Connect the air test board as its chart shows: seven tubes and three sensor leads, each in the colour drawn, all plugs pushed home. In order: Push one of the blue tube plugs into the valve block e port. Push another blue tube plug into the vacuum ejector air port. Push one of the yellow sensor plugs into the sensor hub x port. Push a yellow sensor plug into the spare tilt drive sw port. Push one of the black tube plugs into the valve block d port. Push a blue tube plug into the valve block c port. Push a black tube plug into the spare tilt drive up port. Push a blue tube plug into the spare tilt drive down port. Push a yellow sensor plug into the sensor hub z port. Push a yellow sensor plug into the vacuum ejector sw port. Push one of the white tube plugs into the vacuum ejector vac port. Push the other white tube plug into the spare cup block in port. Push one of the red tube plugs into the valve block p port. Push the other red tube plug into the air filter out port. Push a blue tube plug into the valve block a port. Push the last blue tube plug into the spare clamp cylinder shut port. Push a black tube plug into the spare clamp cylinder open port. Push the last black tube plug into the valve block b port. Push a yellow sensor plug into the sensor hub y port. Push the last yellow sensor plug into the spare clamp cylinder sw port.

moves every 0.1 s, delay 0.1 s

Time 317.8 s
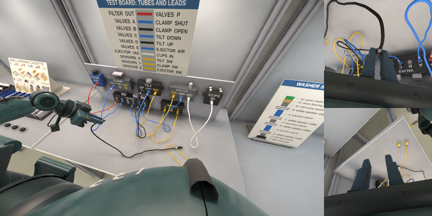C545 R622582258472593525432500426028e621558176 L426608334538587530437500578011e371543251 E515545

L497486569505466496500
L510490569506468497500
L518494567505472497500
L521498560504480498500
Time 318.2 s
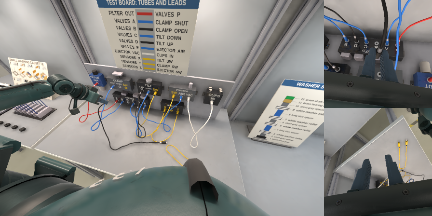C545 R622582258472593525432500426028e621558176 L425603366520583552407500536011e376541275 E515545

L519502550502488499500e523497549
L514503535501495500500e518497535
L509503522e512498521
L504502510e506500510
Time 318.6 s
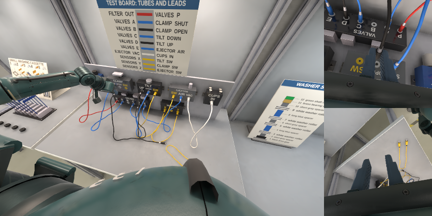C545 R622582258472593525432500426028e621558176 L431604382514582555403500525011e383541291 E515545

Le502500503
hold
hold
hold
L499501507500499500500
